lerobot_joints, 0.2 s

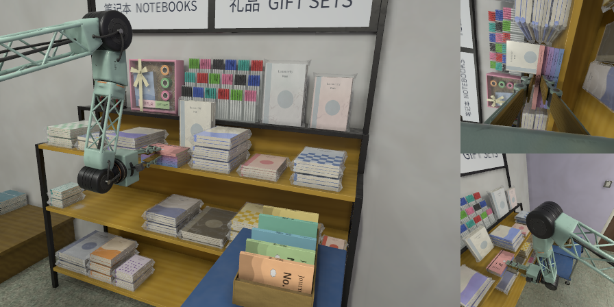R joints -39 68 127 -11 -106 -93, 668 601 229, 64 77 3, 1 2 -100, 21. Torso joints 153. Base. Camera 542 -752 590, 31 91 -26, 95 -31 4
{"j1.pos": -39.2, "j2.pos": 67.7, "j3.pos": 127.0, "j4.pos": -11.2, "j5.pos": -106.0, "j6.pos": -92.6, "grip.pos": 12, "t1.pos": 152.8, "forward.pos": 0.0, "left.pos": 0.0, "turn_left.pos": 0.0}

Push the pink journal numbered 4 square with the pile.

{"j1.pos": -38.9, "j2.pos": 68.0, "j3.pos": 128.6, "j4.pos": -11.6, "j5.pos": -107.9, "j6.pos": -93.0, "grip.pos": 12, "t1.pos": 152.7, "forward.pos": 0.0, "left.pos": 0.0, "turn_left.pos": 0.0}
